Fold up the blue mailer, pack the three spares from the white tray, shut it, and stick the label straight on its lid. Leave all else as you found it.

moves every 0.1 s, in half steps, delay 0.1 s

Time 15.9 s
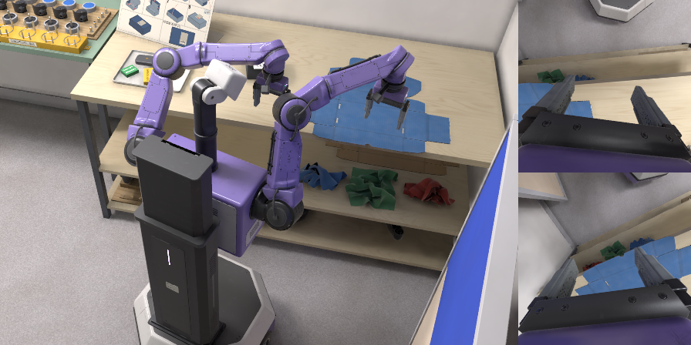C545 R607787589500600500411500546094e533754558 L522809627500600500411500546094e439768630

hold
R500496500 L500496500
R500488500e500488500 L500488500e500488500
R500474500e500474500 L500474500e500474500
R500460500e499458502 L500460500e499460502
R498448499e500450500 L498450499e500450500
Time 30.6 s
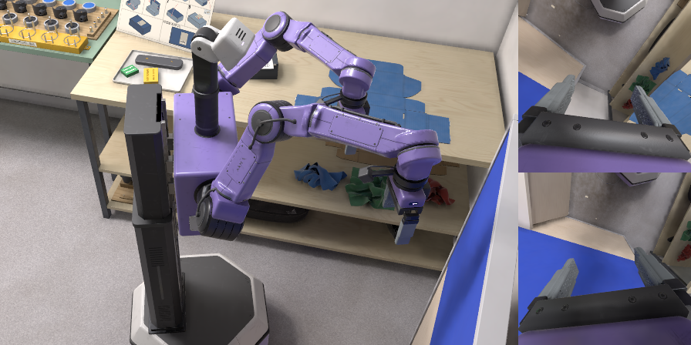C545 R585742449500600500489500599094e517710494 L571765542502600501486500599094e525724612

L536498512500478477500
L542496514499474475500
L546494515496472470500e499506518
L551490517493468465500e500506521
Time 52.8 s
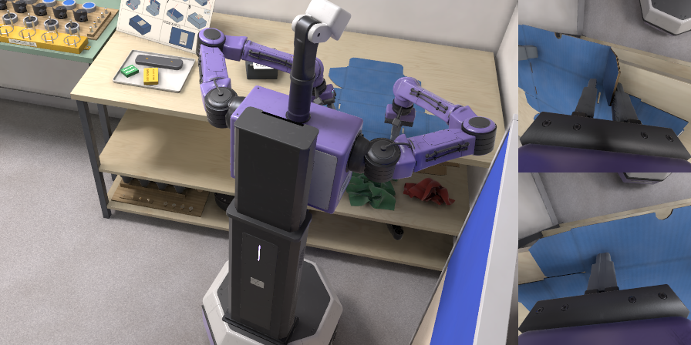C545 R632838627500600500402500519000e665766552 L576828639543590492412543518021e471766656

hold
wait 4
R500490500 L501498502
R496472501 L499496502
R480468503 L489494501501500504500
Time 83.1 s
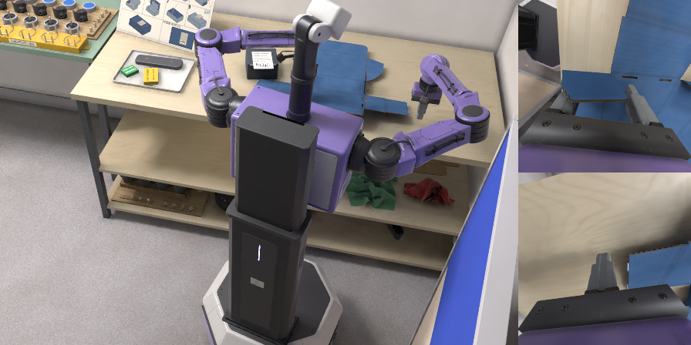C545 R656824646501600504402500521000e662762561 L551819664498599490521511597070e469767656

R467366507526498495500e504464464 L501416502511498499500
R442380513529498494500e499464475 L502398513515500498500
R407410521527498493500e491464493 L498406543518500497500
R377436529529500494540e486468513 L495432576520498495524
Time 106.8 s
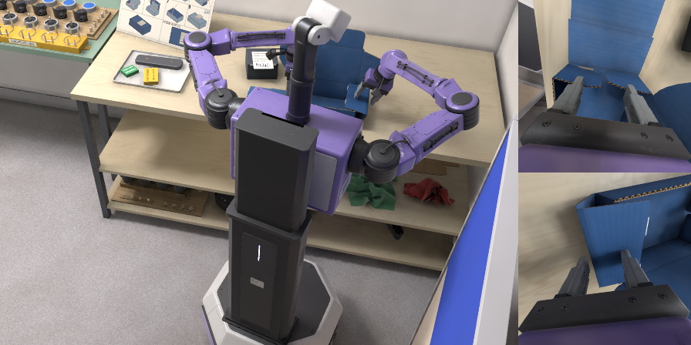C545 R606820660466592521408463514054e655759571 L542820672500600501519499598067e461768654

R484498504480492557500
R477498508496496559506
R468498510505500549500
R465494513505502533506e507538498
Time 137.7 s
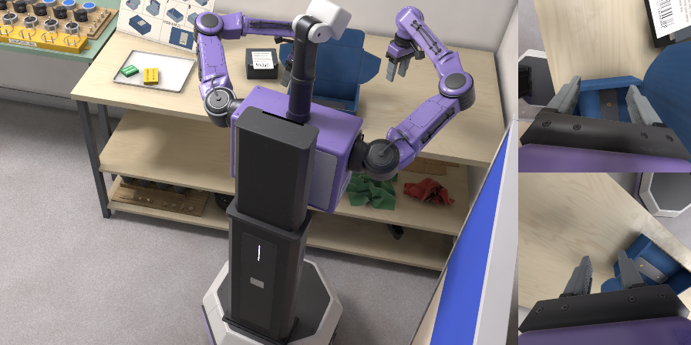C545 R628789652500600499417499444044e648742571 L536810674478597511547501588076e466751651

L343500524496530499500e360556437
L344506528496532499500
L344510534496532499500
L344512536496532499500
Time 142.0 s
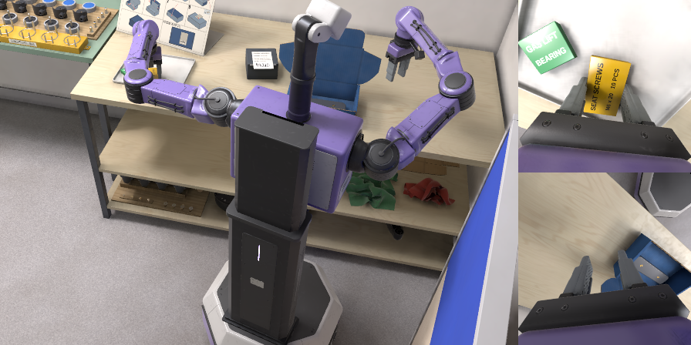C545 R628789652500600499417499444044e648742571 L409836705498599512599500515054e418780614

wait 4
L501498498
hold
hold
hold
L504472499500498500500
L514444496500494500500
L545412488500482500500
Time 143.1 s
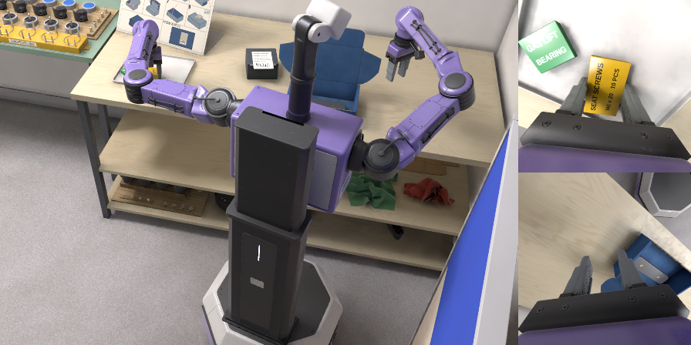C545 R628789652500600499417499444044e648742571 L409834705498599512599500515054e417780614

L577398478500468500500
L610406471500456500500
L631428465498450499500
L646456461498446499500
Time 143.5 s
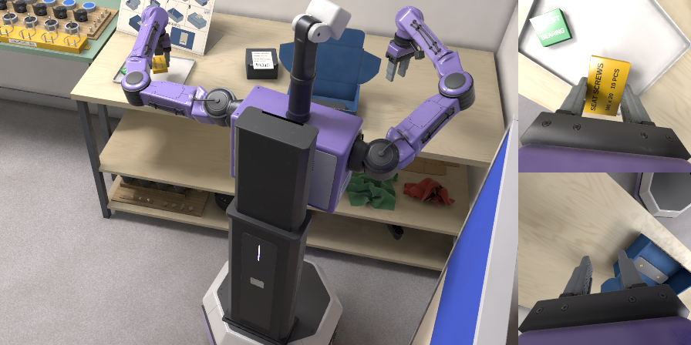C545 R628789652500600499417499444044e648742572 L420819701496599513595500531054e417780612

L657476460498446499500
L662486457498446499500
L663490455498446499500
L663490455498446499500
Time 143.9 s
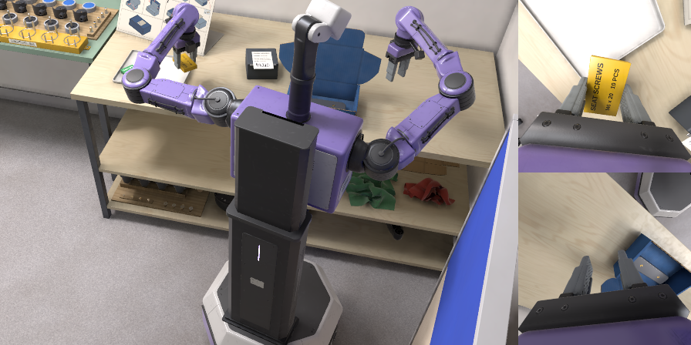C545 R628789652500600499417499444044e648742572 L447813694492599511580500560054e417778614

L663490455499446498500
L663490455499446498500
L663490455499446498500
L665490456498446499500e569452584
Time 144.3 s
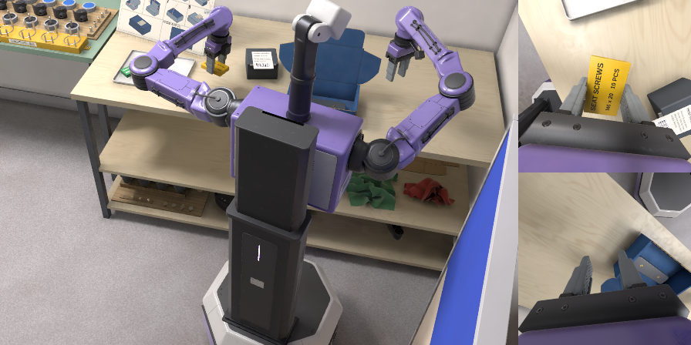C545 R628789652500600499417499444044e648742572 L479811685489599507552499586054e425769628

L665490456498448499500e582448584
L665494460499456498500e597446582
L664494464499468498500e608444575
L665496468501482498500e621450570
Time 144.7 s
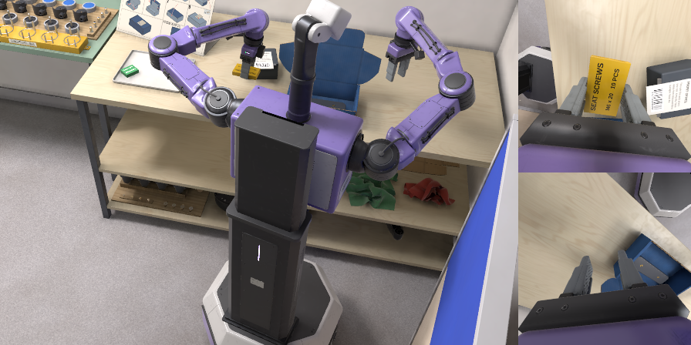C545 R628789652500600499417499444044e648742572 L505809679488599503527500596054e437762639

L667498471e632460563
L668500473e639468552
L669502476e647474540
L669502476e652480527
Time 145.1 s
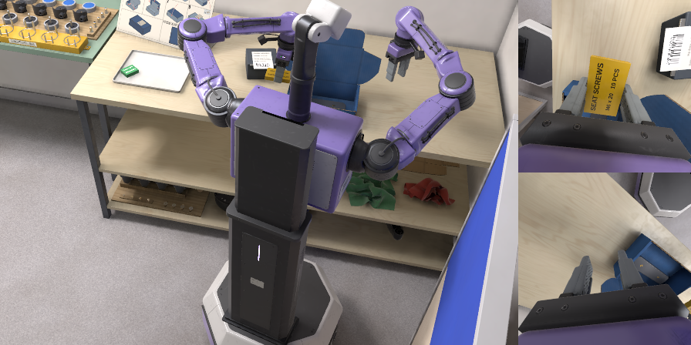C545 R628789652500600499417499444044e648742571 L534809674487599503519500598054e460754651

L667502477e656490516
L663506474e655498503
L655518476e648512492
L624556480
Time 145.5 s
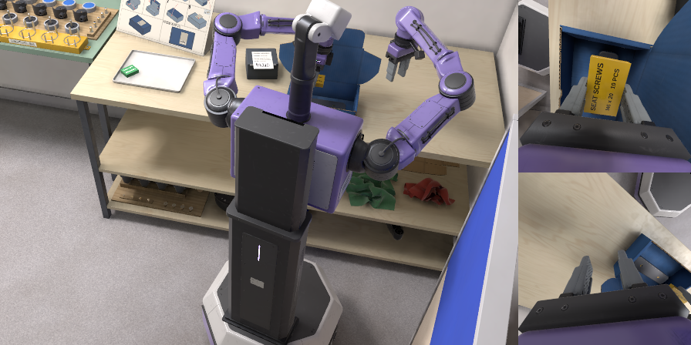C545 R628789652500600499417499444044e648742571 L567809669487599502519500598054e494751653

L589594486
L548608493
L520596497e521554506
L505566497
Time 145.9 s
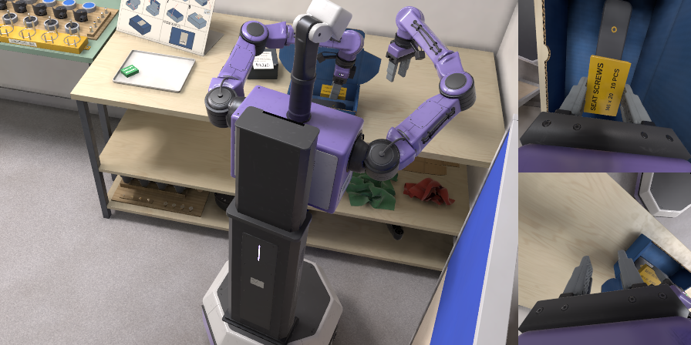C545 R628789652500600499417499444044e648742571 L581822667487599502519500598054e506758652

L501542498
L500520500
L500510500
L500504500
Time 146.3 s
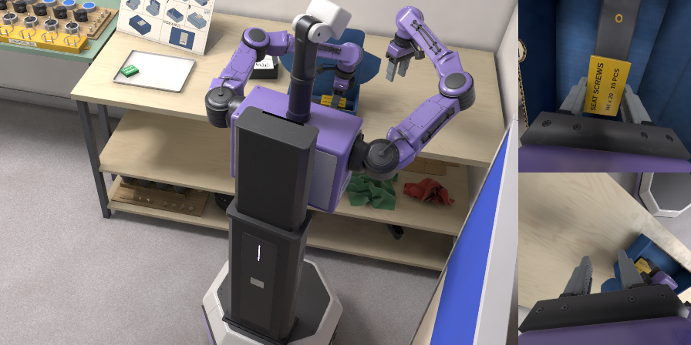C545 R628789652500600499417499444044e648742571 L582831666488599503519500598054e506763653

hold
hold
hold
L500500500500500500513
hold
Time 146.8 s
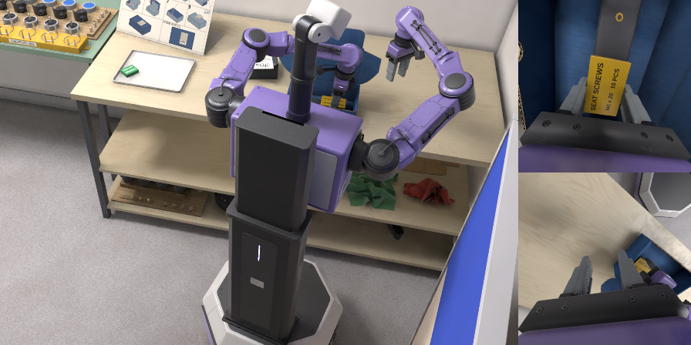C545 R628789652500600499417499444044e648742571 L582832667488599503519500598054e506763653

hold
hold
L500484500
L500458500
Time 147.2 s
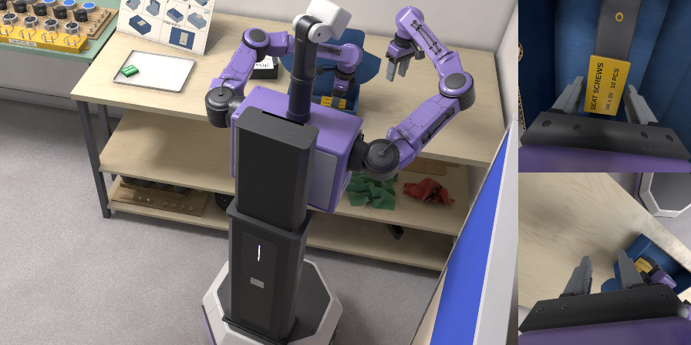C545 R628789652500600499417499444044e648742571 L582832667488599503519500598067e506763653

L494424500e491460495
L485398500e481450494
L455398506499504502500e454450499
L416426511501508504500e419460506
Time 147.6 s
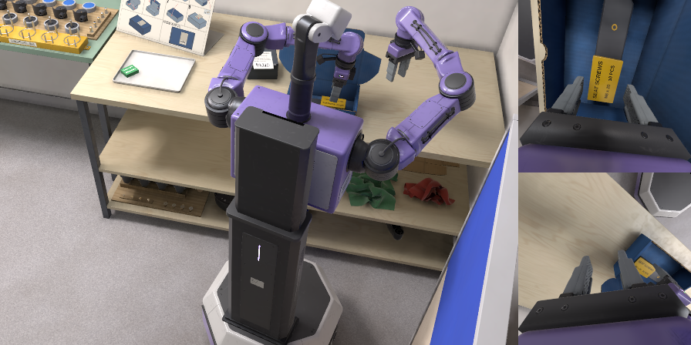C545 R628789652500600499417499444044e648742571 L581818667488599503519499598067e505757653

L377460517501512504509e387474511
L353482520501514504500e364490509
L342490521500514506500e354500500
L340494521502514507500e358508488
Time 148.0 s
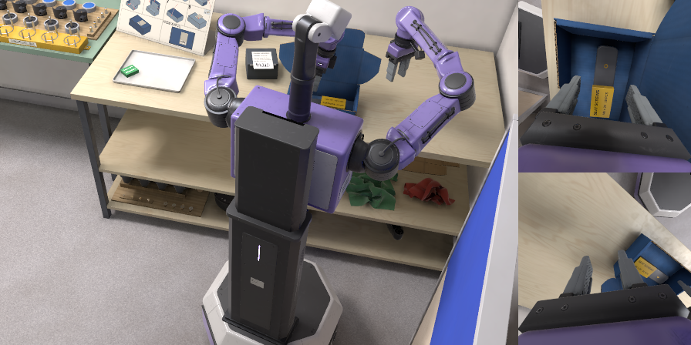C545 R628789652500600499417499444044e648742571 L559811670487599505526498596076e487752654

L342494521502514507500e359512476
L342494521502516507500e362522467
L340494521502516509500
L340498523502514509500
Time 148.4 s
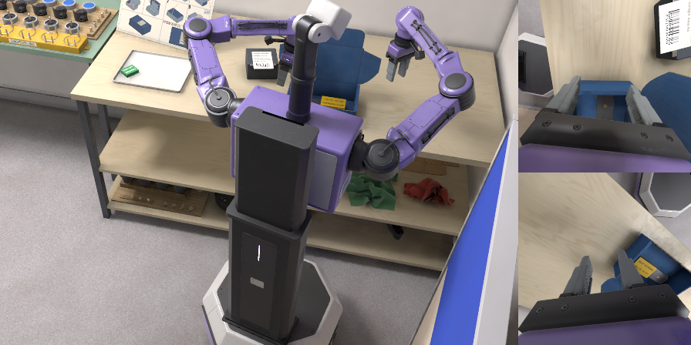C545 R628789652500600499417499444044e648742571 L527809675484598509536498593076e455756649

L341502525502514507500
L344506530500514506500
L344508534502514507500
L344510536502514509500
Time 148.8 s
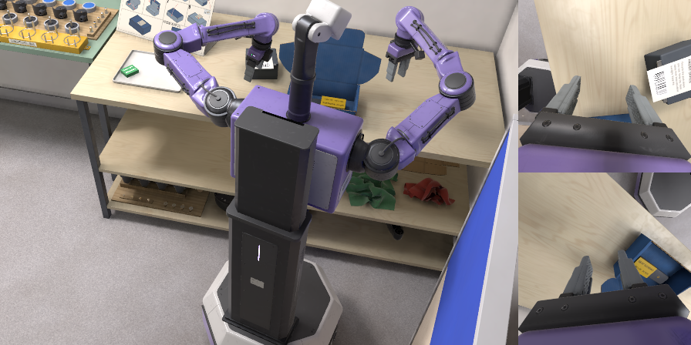C545 R628789652500600499417499444044e648742571 L500809680483598512545497589076e434763637

L343512538502514507500
L343512538502516507500
L343512538502516507500
L342512536502514507500
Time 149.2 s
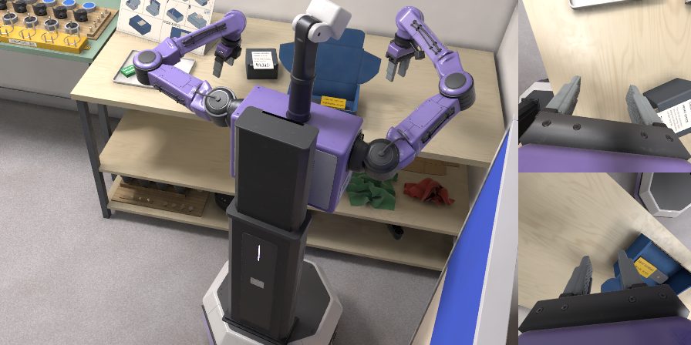C545 R628789652500600499417499444044e648742571 L476811686481597514552498585076e424770626

L341510538502514507500
L341510538504514507500
L343512538504514507500e480524453
L344512536504514507500
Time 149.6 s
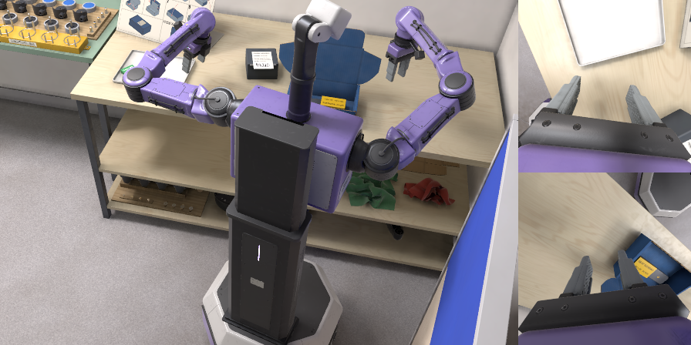C545 R628789652500600499417499444044e648742571 L448813693479596518560498580076e417778614

L344512536502516507500
L341510538504516507500
L341510538504514507500
L343512538504514507500
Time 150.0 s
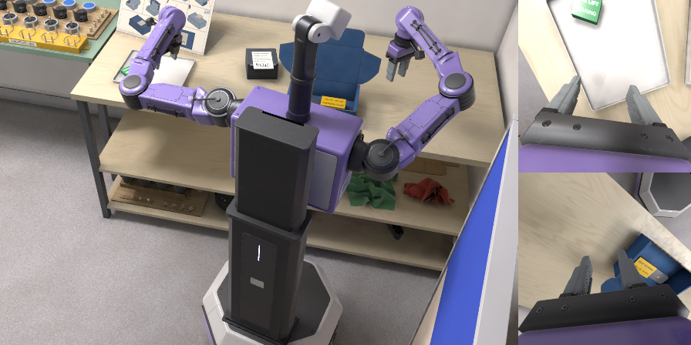C545 R628789652500600499417499444044e648742571 L420815700478595521567499574076e415781609

L360510533504514507500
L385508525503512505500
L422504517503508505500
L458502509
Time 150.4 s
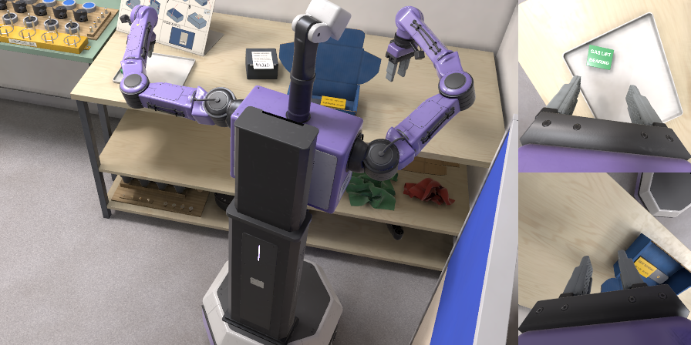C545 R628789652500600499417499444044e648742571 L397817706478595524573500569076e416781610

hold
hold
hold
L495516505500498500492
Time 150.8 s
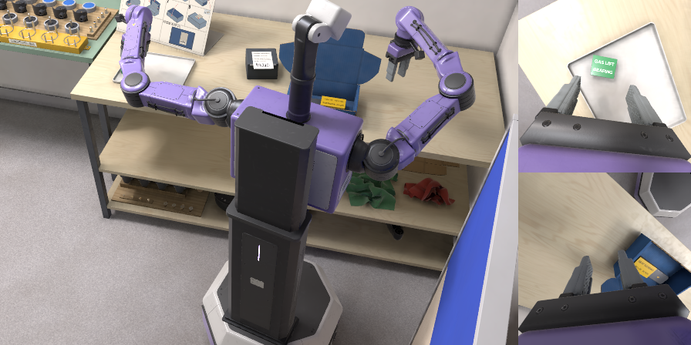C545 R628789652500600499417499444044e648742571 L394817707477594525573500568076e416780611

L489536509500496500500
L480564517500494500500
L475582522
L476578520502496501500
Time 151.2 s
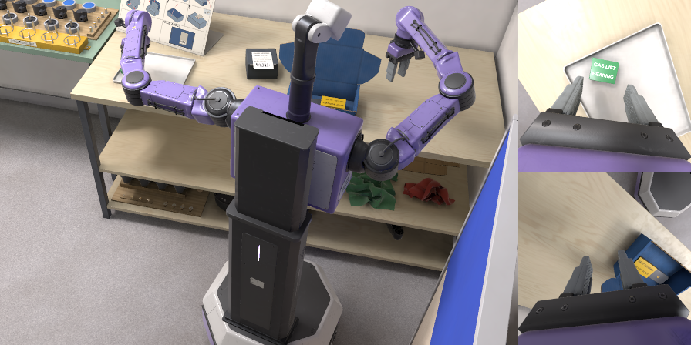C545 R628789652500600499417499444044e648742571 L391824709476594524571500570068e417780612

L481562515
L490538507
L495520503
L498508499
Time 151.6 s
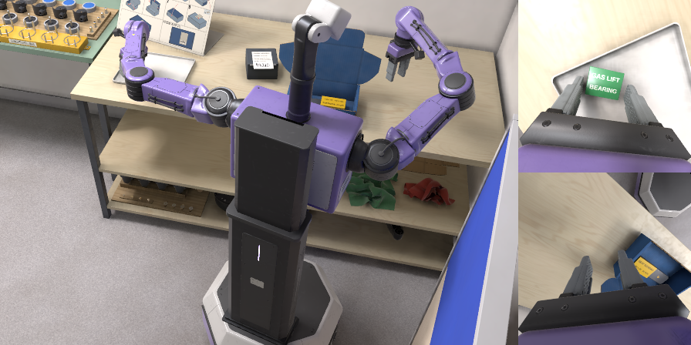C545 R628789652500600499417499444044e648742571 L388835711476594524571500571068e418778616

L500504500500500500500
hold
L500500500500500500460
L500498500500500500460
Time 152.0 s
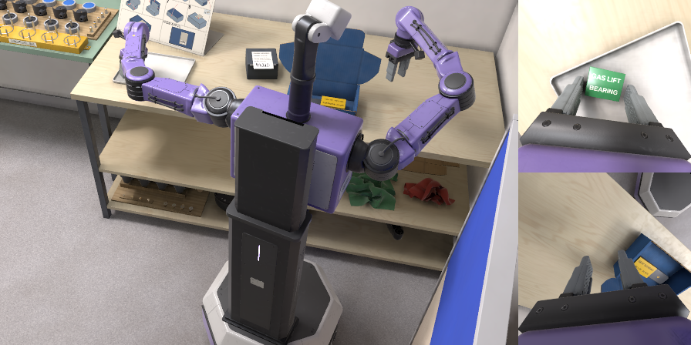C545 R628789652500600499417499444044e648742571 L388836712476594524571500571055e418778616

L500498500500500500460
L500500500500500500490
L500500500500500500490
L500500500500500500490
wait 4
L505472497
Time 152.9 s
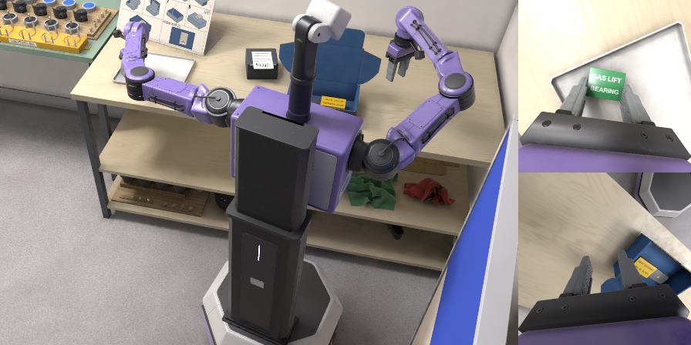C545 R628789652500600499417499444044e648742571 L388836712476594524571500571054e418778616

L516444496500498500500
L548416487500492500500
L583406478500486500500
L615410469500482500500
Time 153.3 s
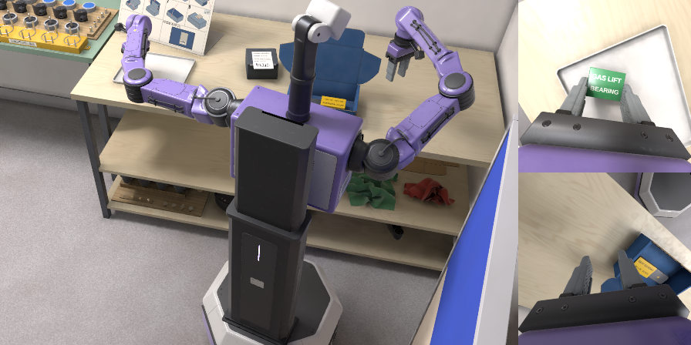C545 R628789652500600499417499444044e648742572 L393826710475594524569500573054e417779614

L633426463498480499500
L647454459498478499500
L656474457498478499500
L662488457498478499500
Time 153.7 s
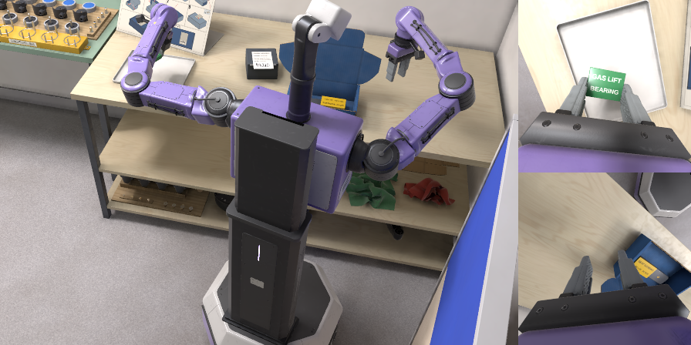C545 R628789652500600499417499444044e648742572 L417814704472594521559499581054e416780611

L662490457496480499500
L663492455496480499500
L663492455499478498500
L665494456499478498500
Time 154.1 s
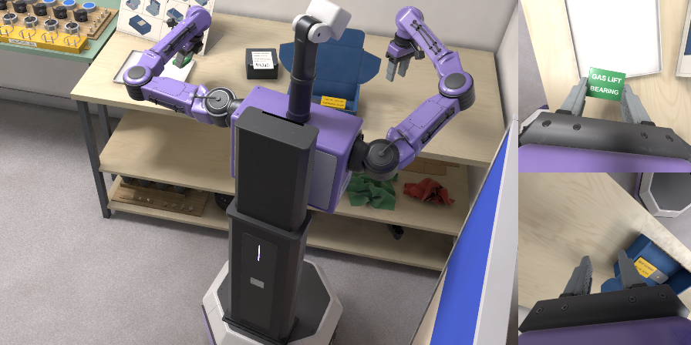C545 R628789652500600499417499444044e648742572 L449812695469594517547500588054e419776618

L665494456499478498500
L665494456498478499500
L663492453498478499500
L663492453498480499500
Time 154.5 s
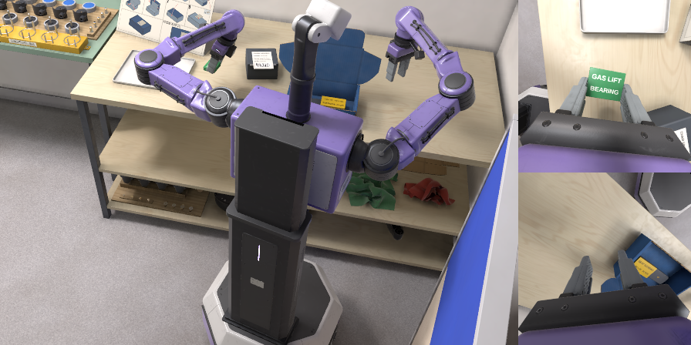C545 R628789652500600499417499444044e648742572 L474810688468594513536500593054e425770627

L663492453499480498500
L663492455499480498500
L664492458499480498500e623442571
L664494464500484500500e632452563
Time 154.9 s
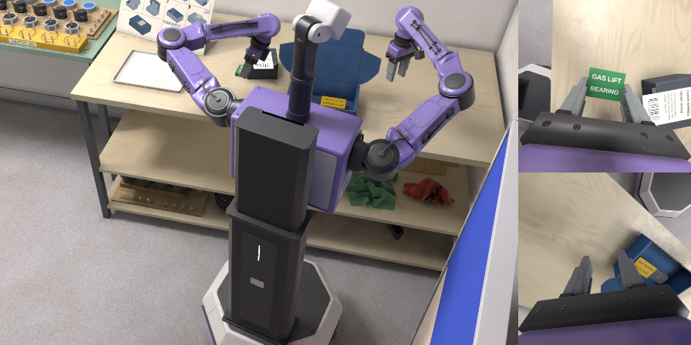C545 R628789652500600499417499444044e648742572 L503809680466594508524500597054e441759642

L667498469
L668500473
L669502478e652478527
L664506478e651494516
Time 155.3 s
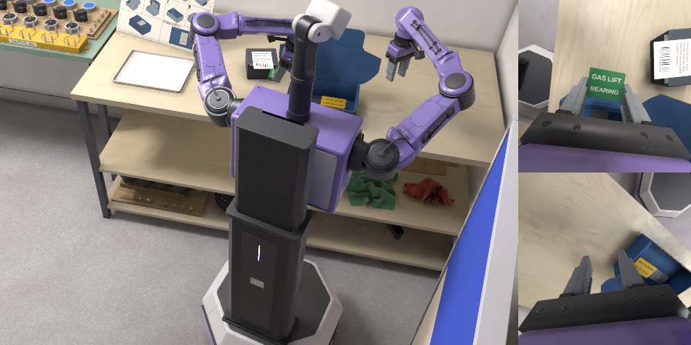C545 R628789652500600499417499444044e648742571 L532808674465593507519500598054e466750651

L656518480499500496500e645510508
L625556484e617534506
L589594486e585556508
L548608491e551564510
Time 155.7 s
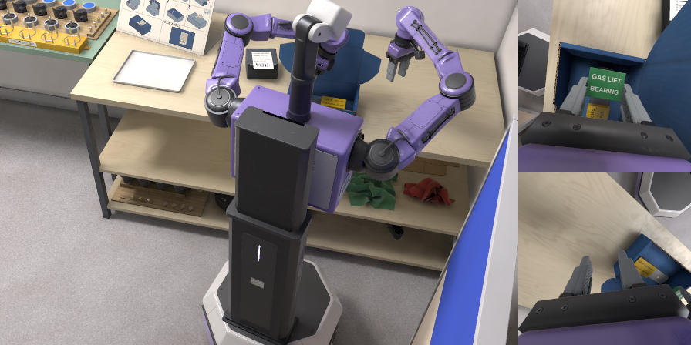C545 R628789652500600499417499444044e648742571 L559816671466594506519501598054e496753654

L520596495e522558510
L506566500
L501542498
L501520498
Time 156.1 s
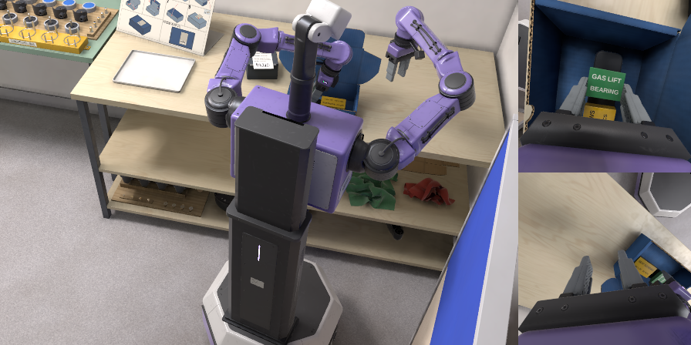C545 R628789652500600499417499444044e648742571 L562829671466594506519500598054e499761655

L501510498
L500504500
L500502500
hold
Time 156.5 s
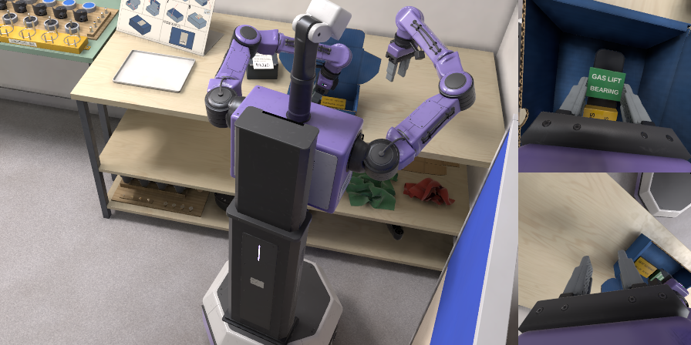C545 R628789652500600499417499444044e648742571 L562831670467594506519500598054e499762655

hold
L500500500500500500513
hold
hold
hold
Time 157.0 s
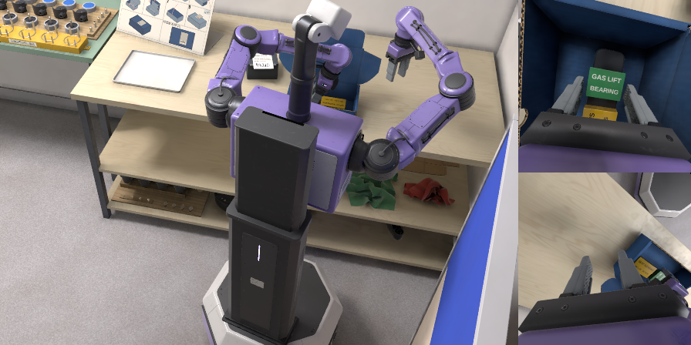C545 R628789652500600499417499444044e648742571 L562831671467594506519500598067e499762655

L500488500
L500466500
L496432499e493462494
L492400500e486446490
L470386502e468438489
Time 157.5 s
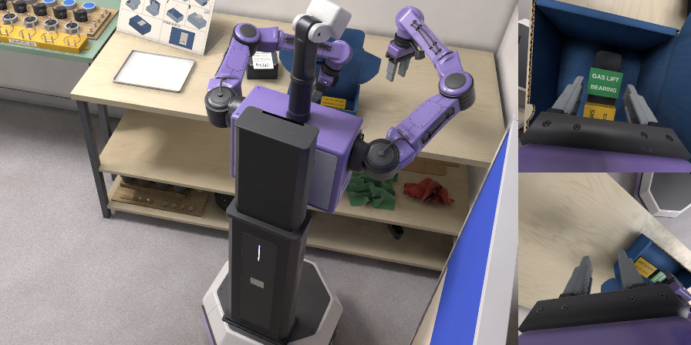C545 R628789652500600499417499444044e648742571 L562826671467594506519500598067e498759655

L440392508e441438489
L407408511499500502477e412446489
L386422513e394456486
L388436512e399468483
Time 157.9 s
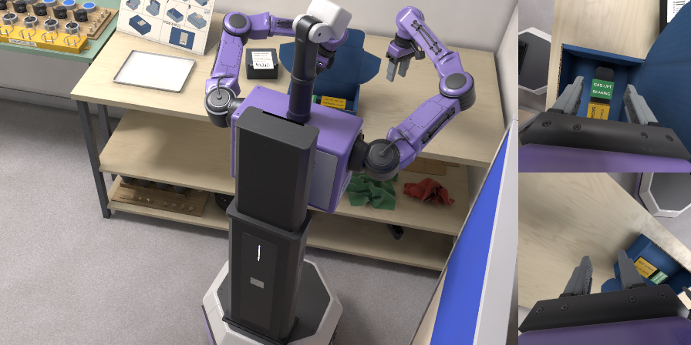C545 R628789652500600499417499444044e648742571 L553807671467594507519500598067e489748653

L410450510
L442468506
L472484504
L489496501
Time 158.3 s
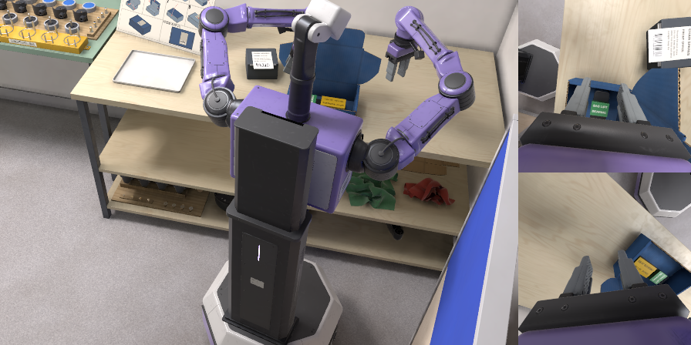C545 R628789652500600499417499444044e648742571 L536797673467594507519500598044e473744650

hold
hold
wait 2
R500496500 L500494500
R500484500e500484500 L500482500e498486499
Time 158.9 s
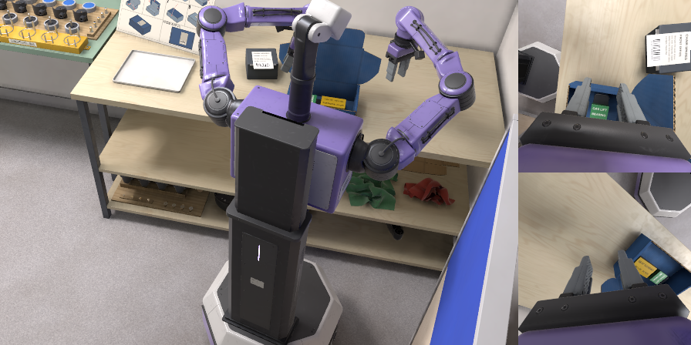C545 R628789652500600499417499444044e648742571 L535797674466594506519500598044e472743650

R500466500e500466500 L500466500e498468499
R500446500e500450500 L500448500e498452499
R500436500e498444499 L498438499e501442498
R500438500e498444499 L500438500e499442498
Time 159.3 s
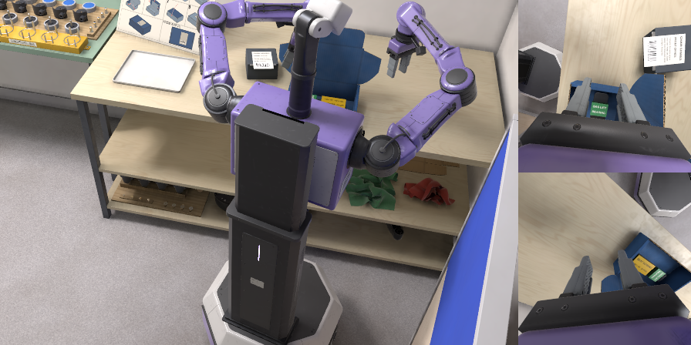C545 R628783652500600499417499444044e648734572 L535790674466594506519500598044e472736650

R500444500e498446499 L500444500e501444498
R500452500e501450498 L501450498e500450500
R500456500e502452499 L500454500e499452502
R500466500e504458499 L500466500e499460504
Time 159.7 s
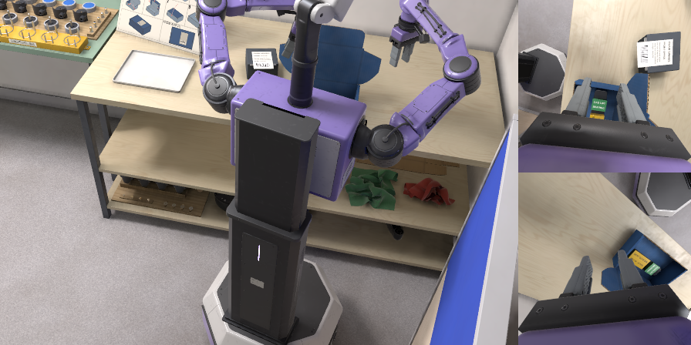C545 R628773652500600499417499444044e648727572 L535781674466594506519500598044e472728649

L500482500
R500494500
hold
R500498500
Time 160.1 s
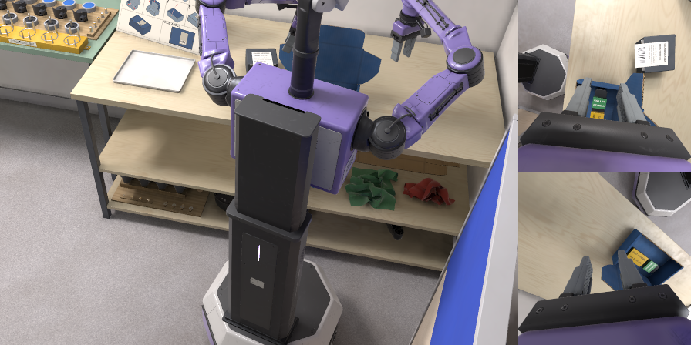C545 R628769652500600499417499444044e648722572 L535777673466594506519500598044e472723650

hold
hold
B499500502
B495500512
